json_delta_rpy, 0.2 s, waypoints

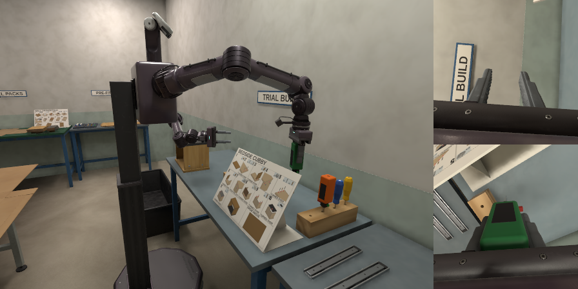R 513 -502 282, -2 1 -100, 40 92 0, 42. L 421 -82 297, 86 -50 0, 0 0 -100, 40. Base. Camera -143 -1147 556, 40 88 -24, 91 -42 0

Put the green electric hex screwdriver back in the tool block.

{"right": {"position": {"x": 1.1, "y": -35.3, "z": -14.0}, "rotation": {"roll": -0.1, "pitch": 0.2, "yaw": 9.5}, "grip": 0.29}, "left": {"position": {"x": -0.2, "y": -0.1, "z": 0.1}}, "base": {"forward": -0.1, "left": 0.0, "turn_left": 0.0}}
